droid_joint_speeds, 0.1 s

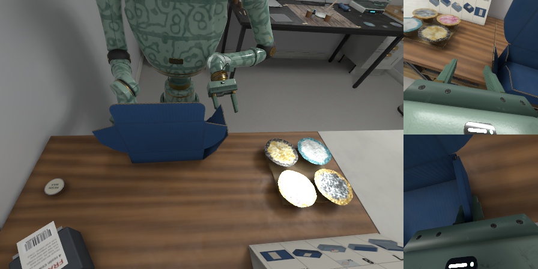R joints 12 3 -21 102 27 -95 46, 476 -132 823, 47 5 -88, 9 -100 -1, 9. L joints -7 37 -50 132 -21 -95 102, 346 214 905, 86 24 -45, 24 -97 -7, 62. Torso joints 380. Base. Camera 854 72 1395, -61 7 -79, 0 100 8

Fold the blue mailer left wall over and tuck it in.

[0.00, 0.01, 0.00, -0.02, 0.00, 0.03, 0.00, 1.00, 0.36, -0.55, 0.22, 0.18, 1.35, -0.42, -0.77, 0.44, 0.004, 0.000, 0.000, 0.00]
